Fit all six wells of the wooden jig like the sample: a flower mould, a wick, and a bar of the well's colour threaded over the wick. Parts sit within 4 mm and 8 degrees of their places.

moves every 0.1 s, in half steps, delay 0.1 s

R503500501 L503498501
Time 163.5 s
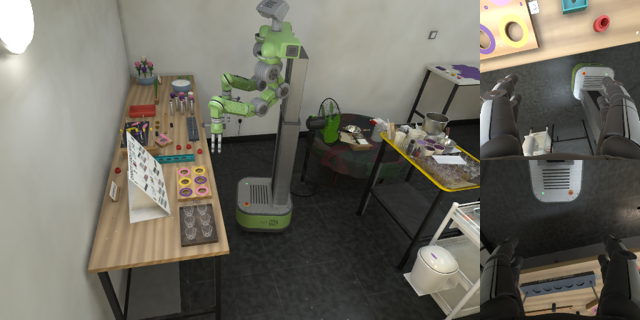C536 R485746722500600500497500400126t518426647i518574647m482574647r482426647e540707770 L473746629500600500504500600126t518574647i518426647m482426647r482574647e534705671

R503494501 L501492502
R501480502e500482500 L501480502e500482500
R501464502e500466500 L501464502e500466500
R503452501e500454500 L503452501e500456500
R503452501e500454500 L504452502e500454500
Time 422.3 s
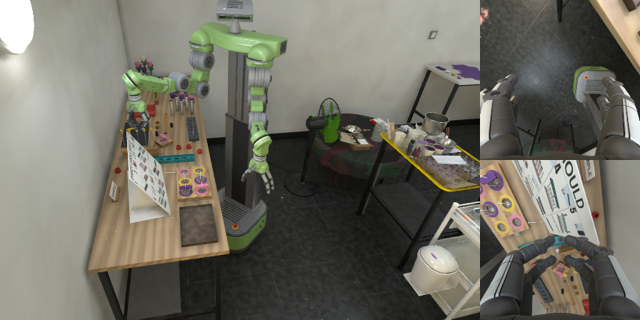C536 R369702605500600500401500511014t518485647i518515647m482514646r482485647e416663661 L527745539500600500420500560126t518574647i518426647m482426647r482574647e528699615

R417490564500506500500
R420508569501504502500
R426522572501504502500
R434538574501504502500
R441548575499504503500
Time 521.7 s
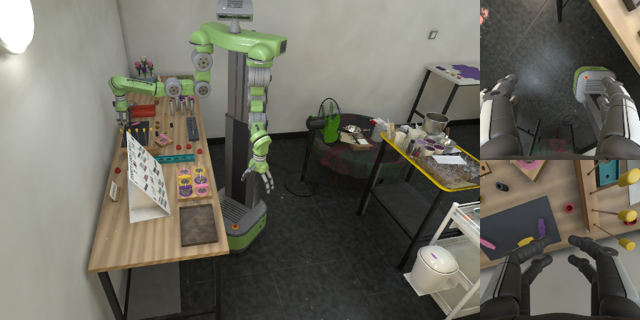C536 R333739668500600500492500400026t518479647i518521647m482521647r482479647e407688687 L526745539500600500420500560126t518574647i518426647m482426647r482574647e528700615

R503580554501504502500
R505574545
R504566535
R505556520
R504546511
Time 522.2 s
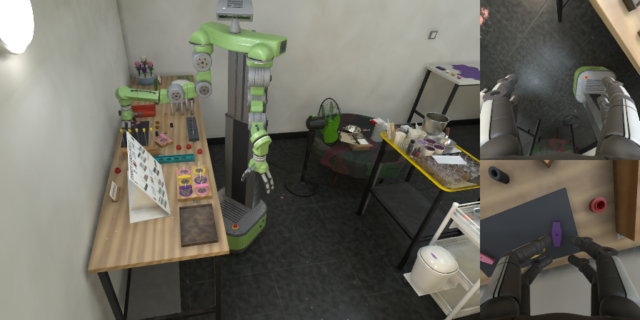C536 R333759681501600500490500401026t518479647i518521647m482521647r482479647e409697691 L526745539500600500420500560126t518574647i518426647m482426647r482574647e528700615

R503534505
R501524502
R501510502
R503502501498502501500
hold
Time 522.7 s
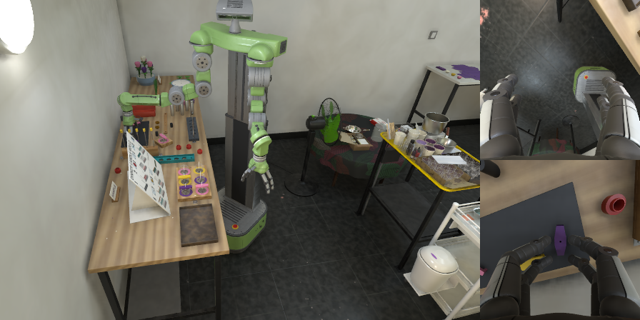C536 R333767681500600500490500401026t518479647i518521647m482521647r482479647e410700692 L526745539500600500420500560126t518574647i518426647m482426647r482574647e528700615

hold
hold
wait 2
R503498498
hold
hold
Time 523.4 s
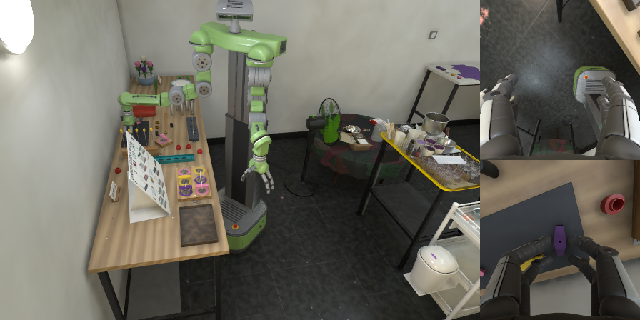C536 R333766681500600499489499401026t518479647i518521647m482521647r482479647e410700692 L526745539500600500420500560126t518574647i518426647m482426647r482574647e528700615

hold
R503510501
R503520501
R502528499500498500500
R500532500
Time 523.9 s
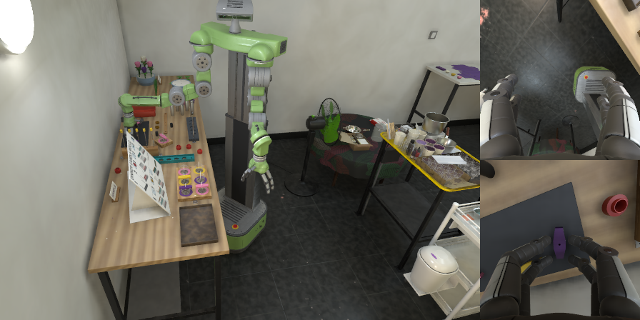C536 R334770681500600500489500401026t518479647i518521647m482521647r482479647e410701691 L526745539500600500420500560126t518574647i518426647m482426647r482574647e528700615

R501526502
R503518501
R503508501
R503502501
hold
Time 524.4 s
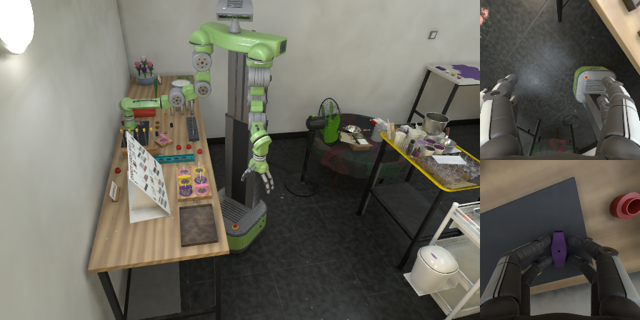C536 R334775681500600500490500401026t518479647i518521647m482521647r482479647e409702691 L526745539500600500420500560126t518574647i518426647m482426647r482574647e528700615

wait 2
Rt500506500i500495500m500495500r500505500
hold
Rt500506500i500495500m500495500r500505500
Rt500506500i500495500m500494500r500505500
Rt500503499i500496499m500496499r500504499
Rt500504498i500494498m500494498r500506498
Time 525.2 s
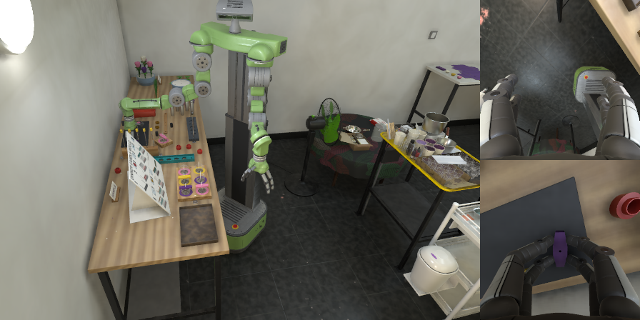C536 R334775681500600500490500401016t518485647i518517647m482517647r482483647e410702691 L526745539500600500420500560126t518574647i518426647m482426647r482574647e528700615

R501500502i500494497m500494497
hold
Ri500495498m500495498r500505498
hold
hold
R503486501
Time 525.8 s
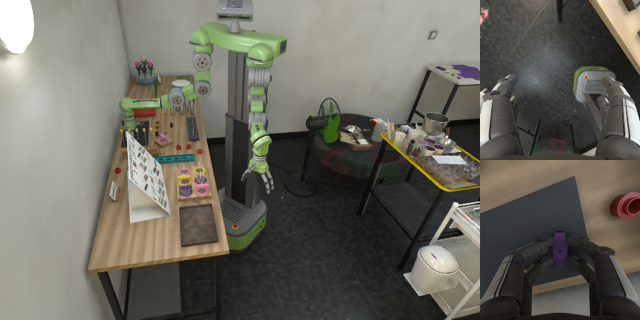C536 R334775681500600500490500401016t518485647i518516646m482517647r482483647e409702691 L526745539500600500420500560126t518574647i518426647m482426647r482574647e528700615

R503470501
R503454501
R502440499
R499424494
R497414483
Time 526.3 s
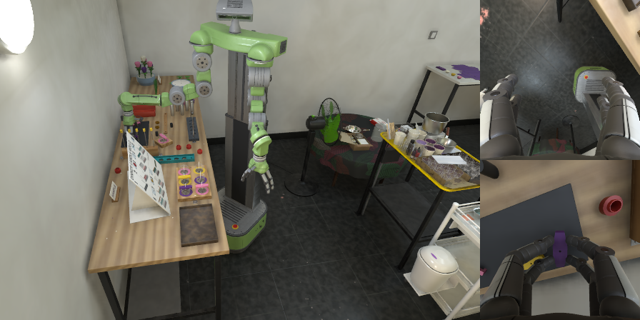C536 R334762680500600500490500401016t518485647i518516646m482517647r482483647e410698691 L526745539500600500420500560126t518574647i518426647m482426647r482574647e528700615

R494408465
R492408449500498500500
R494410441500496500500
R497412437
R502416435499496498500
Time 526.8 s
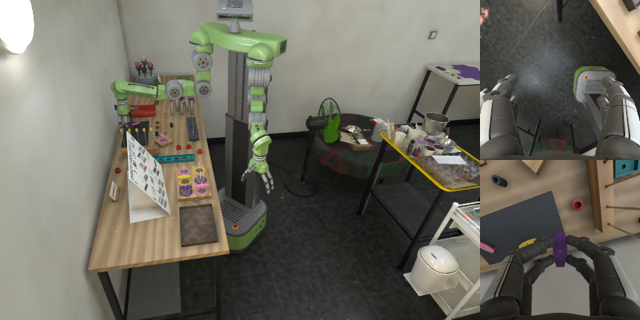C536 R332738667499600500491500400016t518485647i518516646m482517647r482483647e406686686 L526745539500600500420500560126t518574647i518426647m482426647r482574647e528700615

R507418432
R512426424499496498500
R518434418500496500500
R526442416500496500500
R532444415500496500500
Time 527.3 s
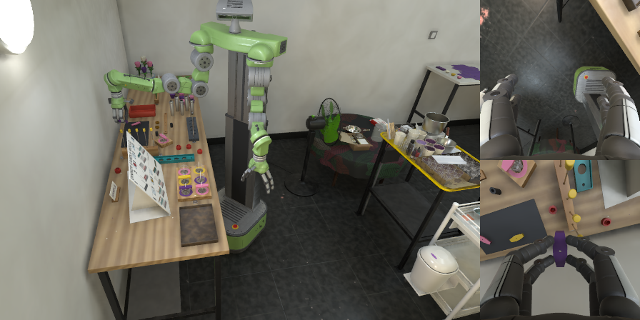C536 R335719646499600500495500400016t518485647i518516646m482517647r482483647e405673677 L526745539500600500420500560126t518574647i518426647m482426647r482574647e528700615

R540444417499496498500
R547442420499496498500
R551444425499496498500
R557448426500494500500
R564456427
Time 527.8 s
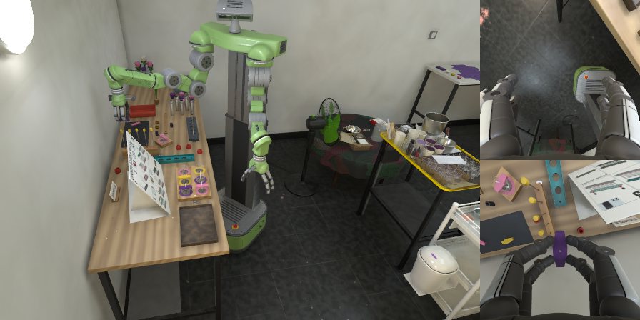C536 R348704624500600501500501400016t518485647i518516646m482517647r482483647e409661667 L526745539500600500420500560126t518574647i518426647m482426647r482574647e528700615

R570466430497496499500
R577480433499494498500
R583494436499494498500
R585516442499496498500
R585532447499496498500
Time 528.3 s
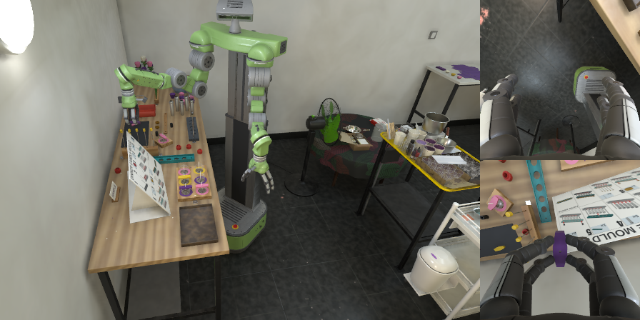C536 R369701605500600500504500400016t518485647i518516646m482517647r482483647e418661661 L527745539500600500420500560126t518574647i518426647m482426647r482574647e528700615

R584544454500494500500
R585548459
R586552465499496498500
R587552467499494498500
R587552471
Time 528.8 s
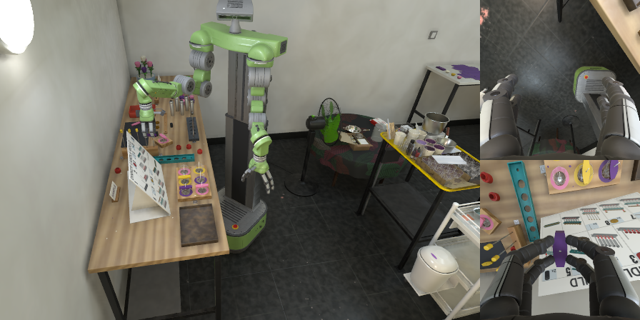C536 R392714594499600500508500400016t518485647i518516646m482517647r482483647e429671660 L527745539500600500420500560126t518574647i518426647m482426647r482574647e528700615

R588552473499496498500
R588552477499494498500
R589552479
R590550481497496499500
R590552481499494498500
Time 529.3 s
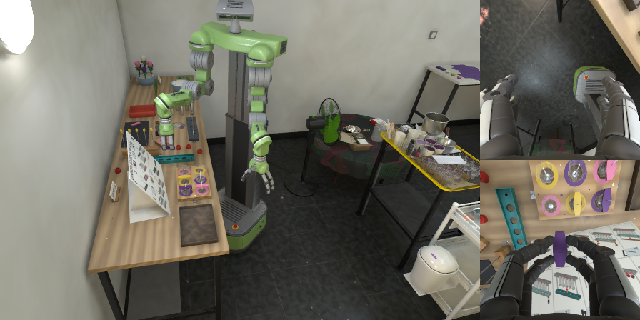C536 R417728587500600500512500401016t518485647i518516646m482517647r482483647e439678660 L527745539500600500420500560126t518574647i518426647m482426647r482574647e528700615

R591552482500494500500
R591550485500496500500
R586548485499496498500
R578544488499496498500
R570540490497496499500
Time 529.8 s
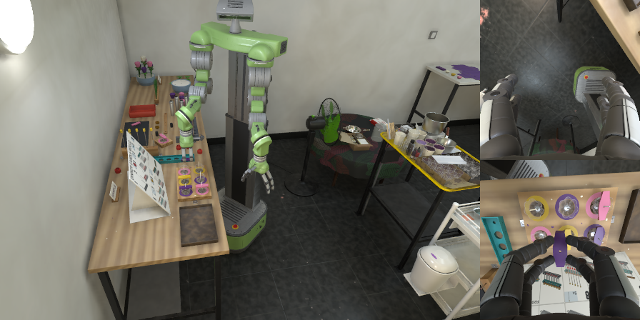C536 R440742582500600501517501401016t518485647i518516646m482517647r482483647e447684659 L527745539500600500420500560126t518574647i518426647m482426647r482574647e528700615

R560536491497496499500
R545532495
R533528497
R522524499
R513518499500498500500
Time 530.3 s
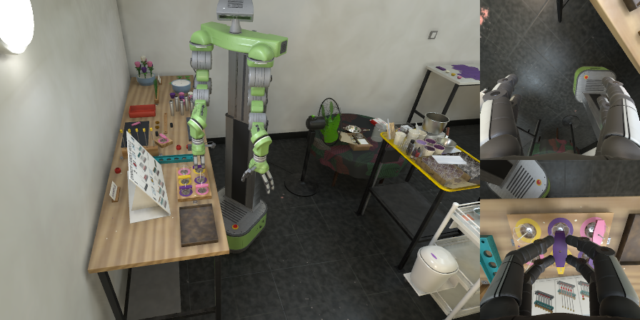C536 R452751580500600500518500402016t518485647i518516646m482517647r482483647e450687658 L527745539500600500420500560126t518574647i518426647m482426647r482574647e528700615

R505508501
hold
hold
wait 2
R498498504
hold
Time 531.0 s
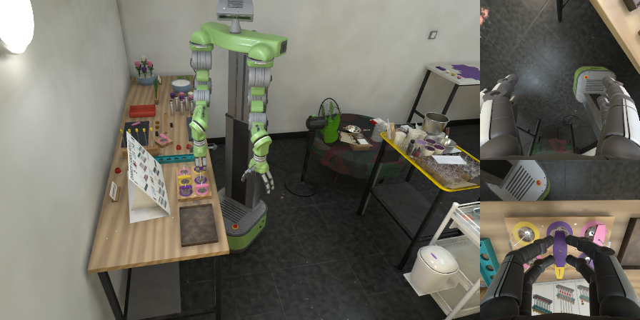C536 R453752580499600500519500402016t518485647i518516646m482517647r482483647e451688658 L527745539500600500420500560126t518574647i518426647m482426647r482574647e528700615

Re498552501
Re498552501
Re498552501
Re498552501
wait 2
R499508505
R499516505
R499526503
R499530503
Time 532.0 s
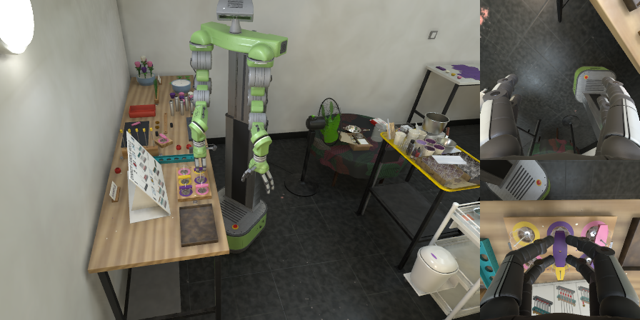C536 R453755580500600500519500402016t518485647i518516646m482517647r482483647e451689658 L527745539500600500420500560126t518574647i518426647m482426647r482574647e528700615

R499530503
R499528503
R499522503
R499514503
R499506503
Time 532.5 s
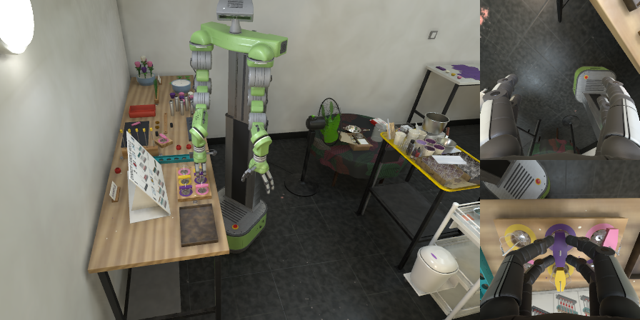C536 R452762581499600500519500402016t518485647i518516646m482517647r482483647e451692657 L527745539500600500420500560126t518574647i518426647m482426647r482574647e528700615

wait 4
Rt500502499i500498499m500498499r500503499
Rt500501500i500499500m500499500r500501500
R501498502t500499500i500501500m500501500r500499500
Rt500498500i500502500m500501500r500498500
Rt500497500i500502500m500502500r500497500
Rt500497500i500503500m500503500r500497500
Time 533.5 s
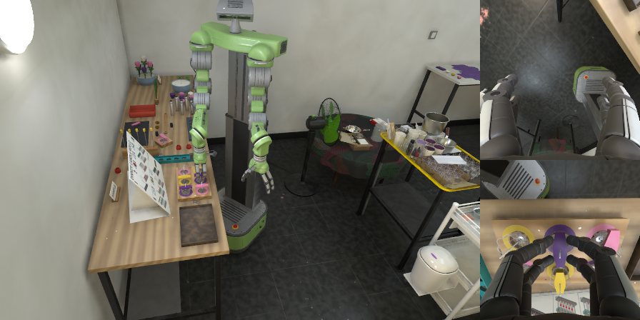C536 R452763580499600500519500402020t518482647i518518647m482518647r482481647e451692657 L527745539500600500420500560126t518574647i518426647m482426647r482574647e528700615

Rt500496500
hold
Rt500499500
hold
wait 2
R499484503
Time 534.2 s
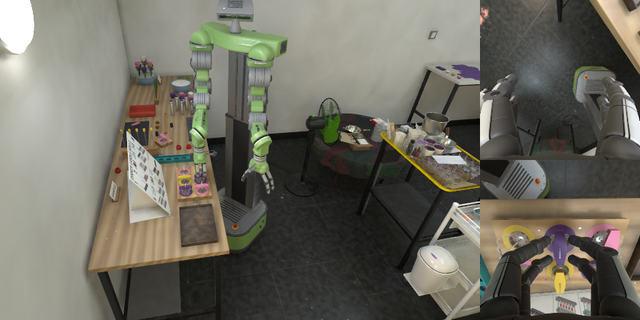C536 R452763580499600500519500402026t518479647i518521647m482521647r482479647e451692657 L527745539500600500420500560126t518574647i518426647m482426647r482574647e528700615

R499470503
R497452502
R492442502500502500500
R474436499500506500500
R451438496502510499500
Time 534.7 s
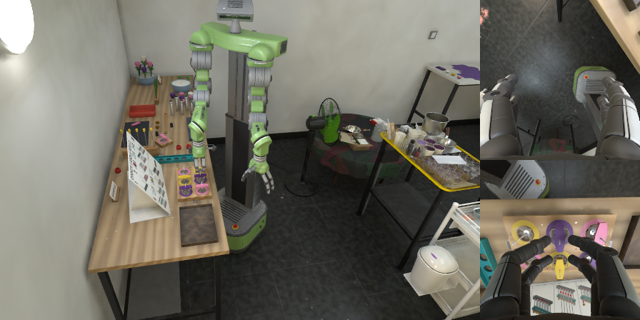C536 R450750580499600500517500402026t518479647i518521647m482521647r482479647e450687658 L527745539500600500420500560126t518574647i518426647m482426647r482574647e528700615

R431440491502516499500
R413444492500518500500
R404444497500520500500
R403446504500520500500
R406446512500520500500
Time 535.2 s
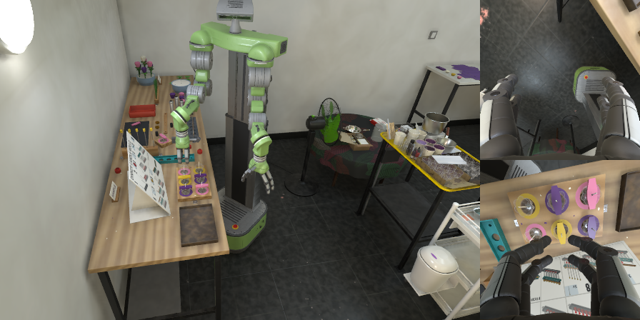C536 R427735578500600500501500400026t518479647i518521647m482521647r482479647e441678654 L527745539500600500420500560126t518574647i518426647m482426647r482574647e528700615

R409444518498520501500
R407444523499520503500
R407446527501520502500
R409446534501520502500
R411444537500520500500
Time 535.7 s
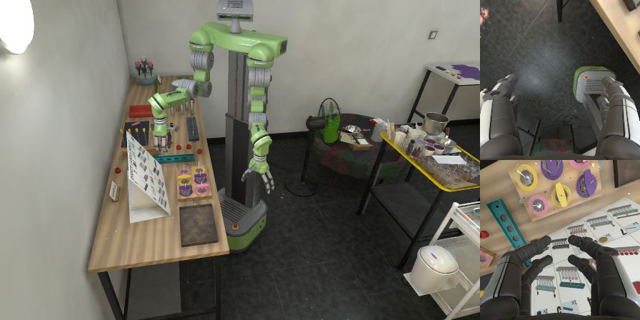C536 R402720584500600500482500402026t518479647i518521647m482521647r482479647e432670654 L527745539500600500420500560126t518574647i518426647m482426647r482574647e528700615

R415446544500520500500
R415446549501520502500
R418446554501520502500
R420446557500520500500
R423452562500520500500
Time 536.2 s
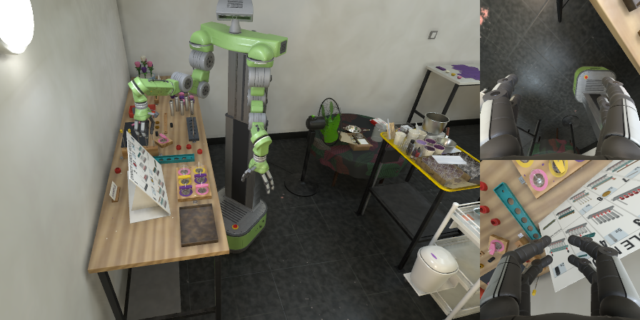C536 R379706596500600500464500407026t518479647i518521647m482521647r482479647e422662658 L527745539500600500420500560126t518574647i518426647m482426647r482574647e528700615

R424460569501520502500
R425472575501522502500
R427484578500522500500
R429500582500522500500
R433514584501522502500
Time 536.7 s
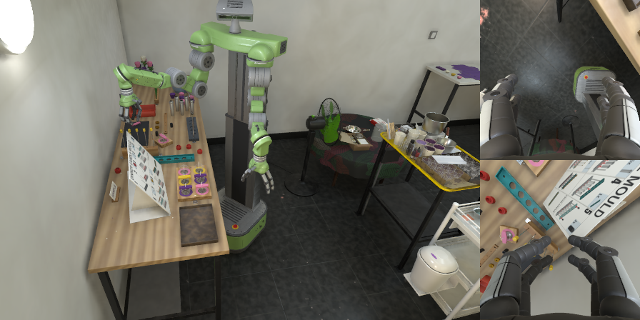C536 R359700615500600499446500416026t518479647i518521647m482521647r482479647e414660665 L527745539500600500420500560126t518574647i518426647m482426647r482574647e528700615

R438532586501522502500
R446546584501522502500
R453554582500520500500
R454556581500518500500
R457558582501518502500
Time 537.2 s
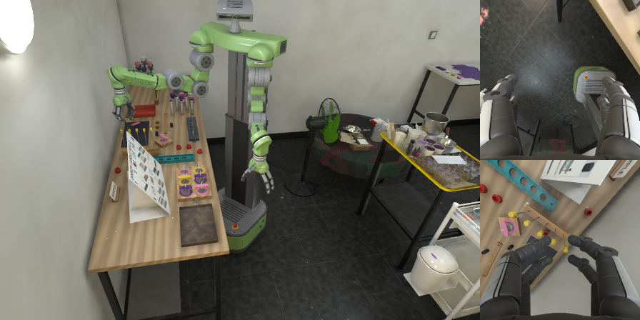C536 R343712638500600499431500428026t518479647i518521647m482521647r482479647e409668674 L526745539500600500420500560126t518574647i518426647m482426647r482574647e528700615

R462560582501520502500
R463560585501520502500
R465558584501518502500
R468560585501518502500
R470562584500518500500
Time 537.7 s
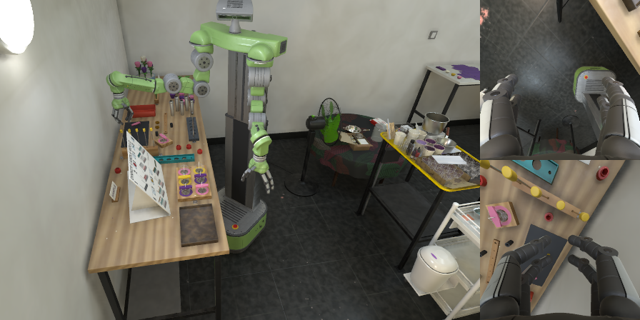C536 R333729660500600500419500442026t518479647i518521647m482521647r482479647e406678683 L526745539500600500420500560126t518574647i518426647m482426647r482574647e528700615

R472562585500518500500
R473562587501518502500
R476562587501518502500
R478560586501518502500
R479558581501518502500
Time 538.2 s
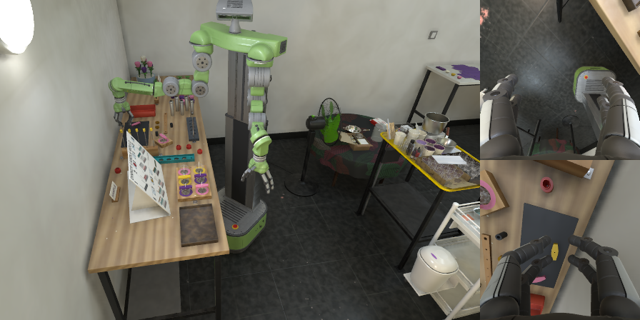C536 R325746683501600500410500456026t518479647i518521647m482521647r482479647e402686692 L526745539500600500420500560126t518574647i518426647m482426647r482574647e528700615

R483554574501516502500
R487552563501512502500
R491550549501510502500
R495546531
R499542514501504502500
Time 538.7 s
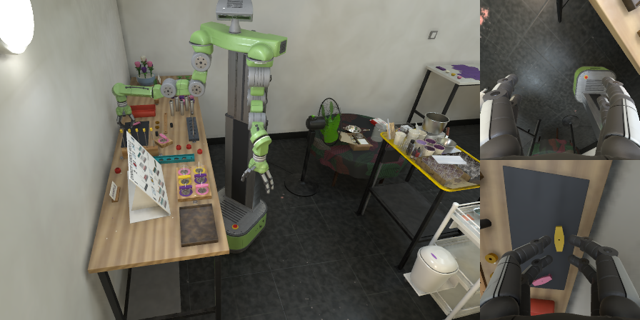C536 R321761698501600500406501466026t518479647i518521647m482521647r482479647e398691697 L526745539500600500420500560126t518574647i518426647m482426647r482574647e528700615

R501532506
R501522502
R501510502
hold
hold
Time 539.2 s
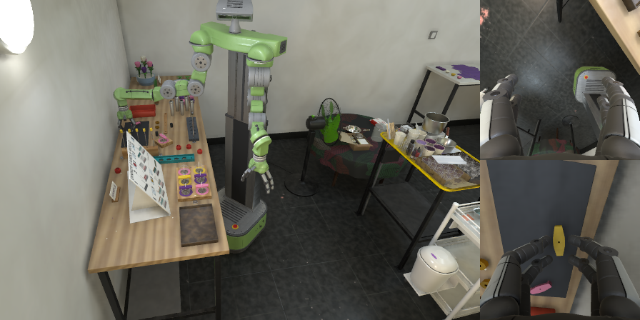C536 R321767699500600500406500467026t518479647i518521647m482521647r482479647e397693698 L526745539500600500420500560126t518574647i518426647m482426647r482574647e528700615

hold
hold
Re507542500
R505498497
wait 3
R503508501500498500500
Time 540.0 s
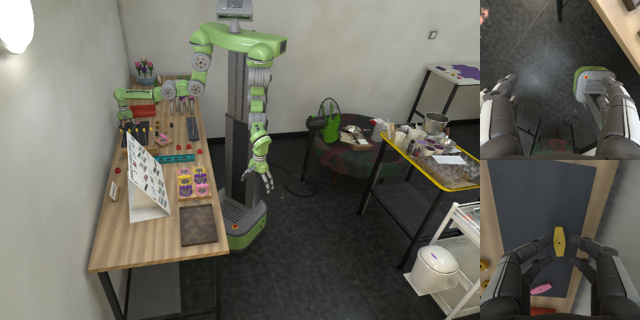C536 R321767699500600500406500467026t518479647i518521647m482521647r482479647e398693697 L526745539500600500420500560126t518574647i518426647m482426647r482574647e528700615

R505520501
R505528501
R503530501
R503526501
R503518501
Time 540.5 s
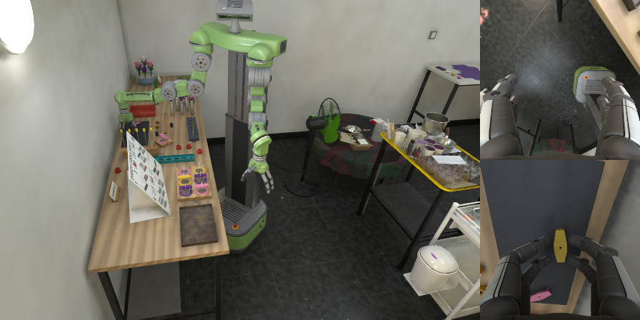C536 R322773699500600500406500466026t518479647i518521647m482521647r482479647e397695697 L526745539500600500420500560126t518574647i518426647m482426647r482574647e528700615

R503508501
hold
hold
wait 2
R499500503500498500500
R499500505
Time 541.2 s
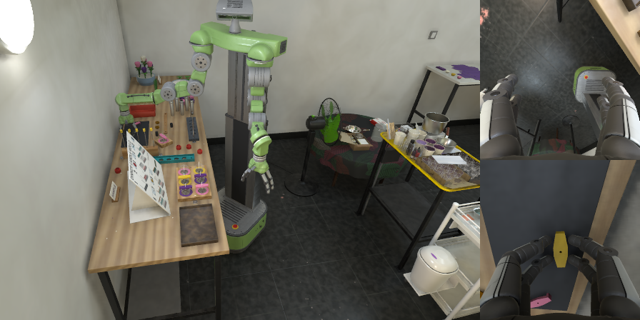C536 R322775699500600500406500466026t518479647i518521647m482521647r482479647e397696698 L526745539500600500420500560126t518574647i518426647m482426647r482574647e528700615

hold
R499498503
hold
hold
hold
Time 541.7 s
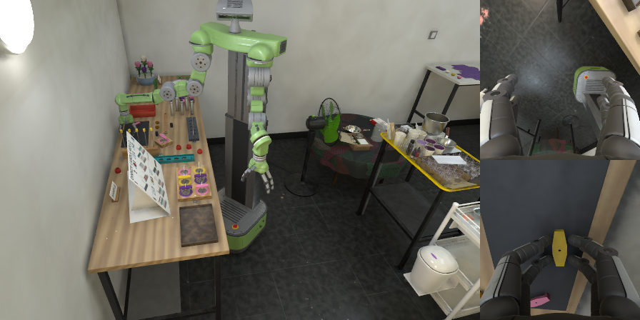C536 R321775699500600500406500465026t518479647i518521647m482521647r482479647e397695698 L526745539500600500420500560126t518574647i518426647m482426647r482574647e528700615

R502496499t500506500i500495500m500494500r500506500
R500496500
R500496500t500506500i500495500m500494500r500506500
hold
Rt500504498i500494497m500494497r500506497
Rm500493497r500507497
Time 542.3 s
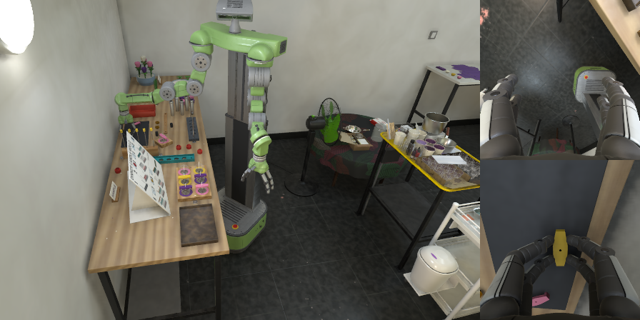C536 R321775699500600500406500465017t518484647i518517647m482517647r482484647e396695698 L526745539500600500420500560126t518574647i518426647m482426647r482574647e528700615

Rr500506497
Rm500494498
Ri500495499
hold
hold
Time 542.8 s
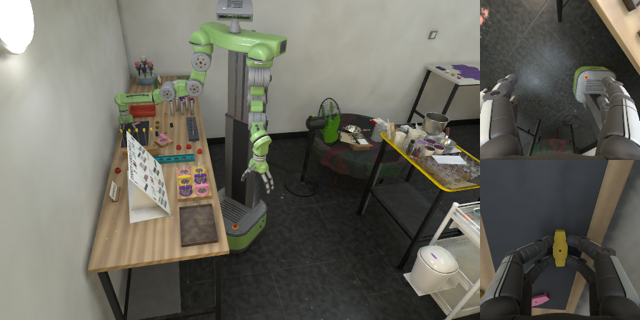C536 R321775699500600500406500465017t518484647i518517646m482516647r482484646e396695698 L526745539500600500420500560126t518574647i518426647m482426647r482574647e528700615

hold
hold
R503484501
R503470501
R503452501
R504440500500498500500
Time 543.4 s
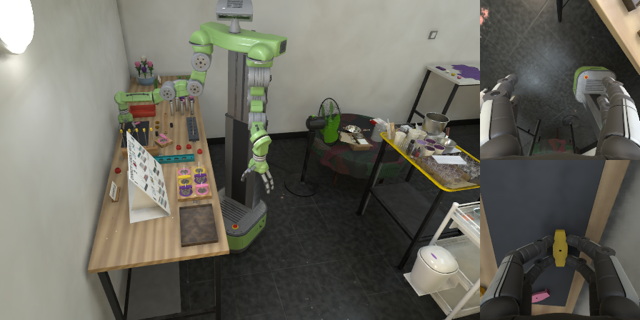C536 R321771699500600500406500465017t518484647i518517647m482516647r482484646e397694698 L526745539500600500420500560126t518574647i518426647m482426647r482574647e528700615

R507428492500492500500
R511424480500486500500
R517428461500478500500
R522436441499474498500
R521440424499472498500
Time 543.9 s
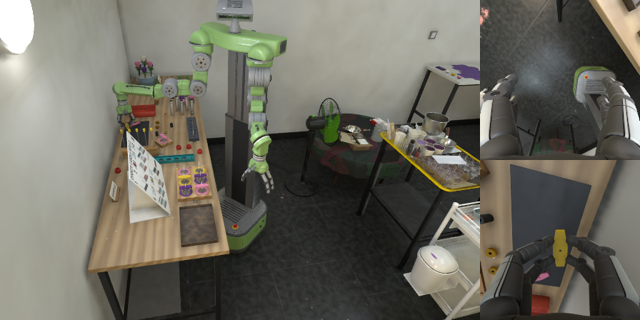C536 R324752693499600500411499454017t518484647i518517647m482516647r482484646e402688695 L526745539500600500420500560126t518574647i518426647m482426647r482574647e528700615

R520440415499474498500
R521438412499476498500
R523436411499478498500
R524436413499480498500
R527438413499482498500
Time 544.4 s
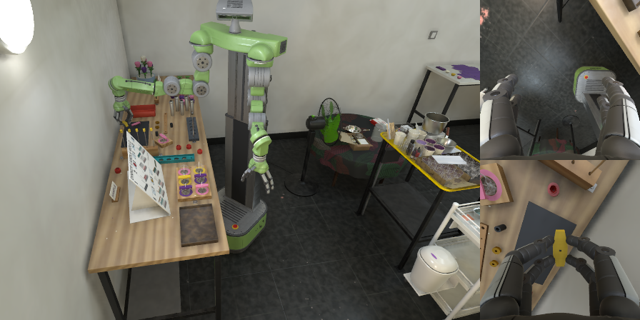C536 R329736670499600500424500435017t518484647i518517647m482516647r482484646e405680686 L526745539500600500420500560126t518574647i518426647m482426647r482574647e528700615

R529438414499482498500e503472466
R530438416500482500500e502480464
R533438417500484500500e502478464
R537440416499484498500e502476464
R543442418499484498500e504474463
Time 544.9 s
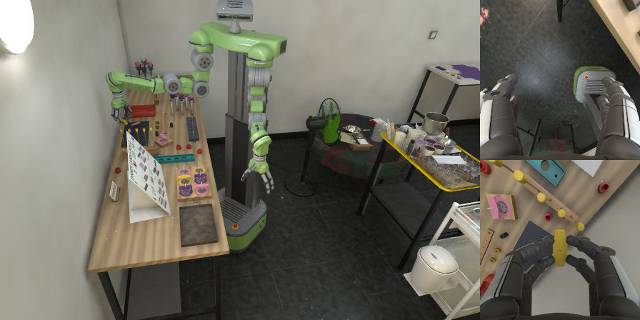C536 R337719647499600500435500424017t518484647i518517647m482516647r482484646e406674676 L526745539500600500420500560126t518574647i518426647m482426647r482574647e528699615

R544444420499484498500e507474464 Le499500498
R548444422499484498500
R552444422499484498500e510472462
R558448423498484501500
R562458423500482500500e519476464
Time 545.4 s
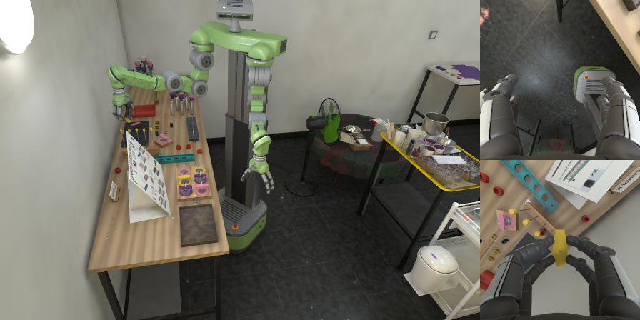C536 R350704625499600500448500415017t518484647i518517647m482516647r482484646e410666667 L526745539500600500420500560126t518574647i518426647m482426647r482574647e528700615

R569474424499482498500e520484463
R573490426499482498500
R578510430499482498500
R580524434499482498500
R580540443500482500500
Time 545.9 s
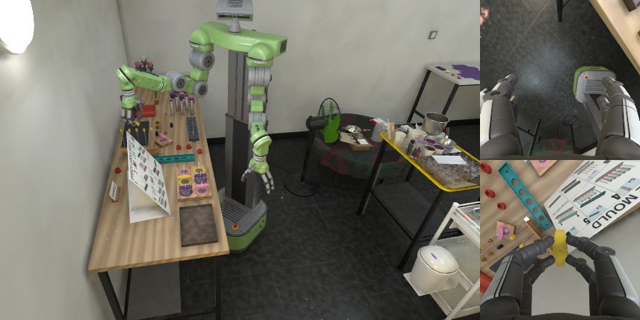C536 R369701604500600500463500407017t518484647i518517647m482516647r482484646e418666659 L527745539500600500420500560126t518574647i518426647m482426647r482574647e528699615

R582546451498482501500
R584552457497484499500
R587552462499484498500
R588552468499482498500
R591552473499482498500
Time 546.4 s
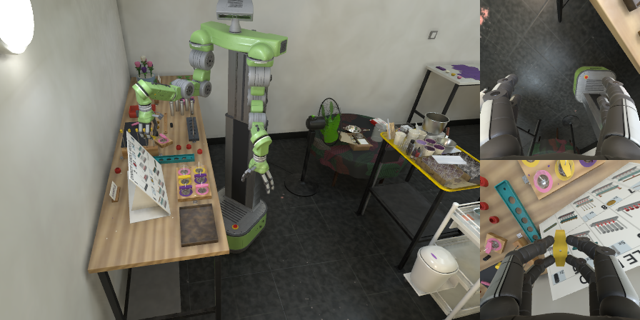C536 R392715591499600500478500402017t518484647i518517647m482516647r482484646e429676656 L527745539500600500420500560126t518574647i518426647m482426647r482574647e528699615

R593552481499482498500e540544505
R593554489500482500500
R593554498500482500500
R594550506499480498500
R593552518499480498500
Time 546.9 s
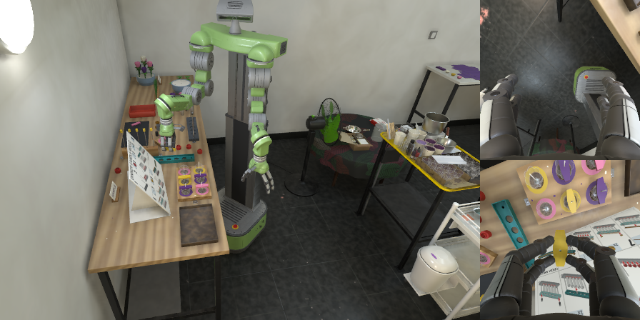C536 R418729587499600500496500400017t518484647i518517647m482516647r482484646e440687660 L527745539500600500420500560126t518574647i518426647m482426647r482574647e528700615

R590552525499482498500i500494498r500505499
R582550531499482498500
R575546538500484500500
R561540539502486499500
R550538538501488497500
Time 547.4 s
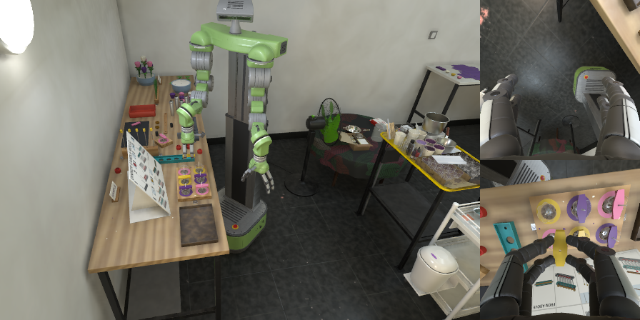C536 R440743595499600500512500401016t519484647i518517646m482516647r482484647e448696672 L527745539500600500420500560126t518574647i518426647m482426647r482574647e528700614

R537534532499490498500
R528530525500492500500
R517524518
R510520513501498497500
R504510507
